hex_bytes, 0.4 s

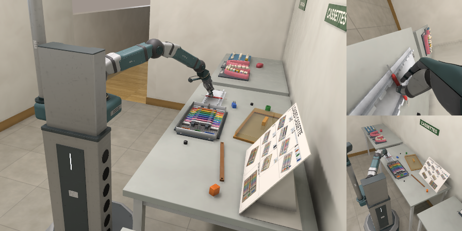R 292 622 1758, 43 88 -19, 28 7 96, 4, tips 15 33 125, 15 61 126, 6 44 74. Base. Camera 656, 3 41 91, 100 -7 0

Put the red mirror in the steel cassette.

81A80483E800800800F54800800800800800800800800800800800800
